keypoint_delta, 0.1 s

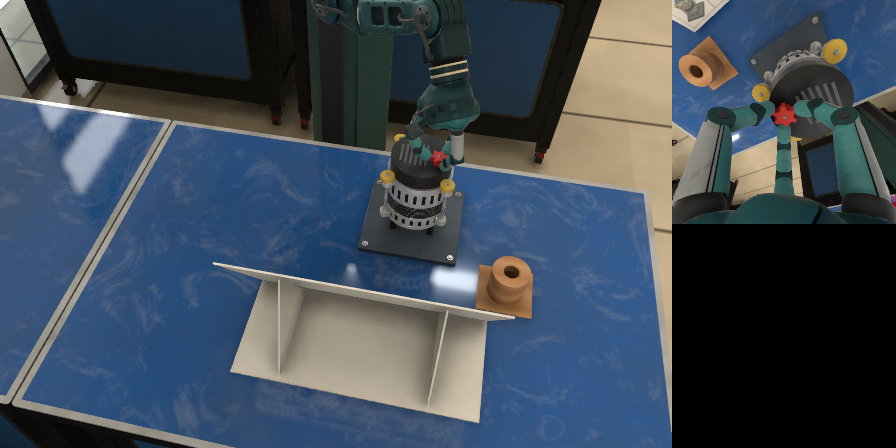R 173 768 771, 0 100 0, -30 0 95, 26, tips 0 -22 152, 19 11 152, -18 10 152. Base. Camera 981, -1 78 63, 100 1 0

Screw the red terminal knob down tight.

R499500499496501517504501484t500506497i491495496m510494496 B500500500
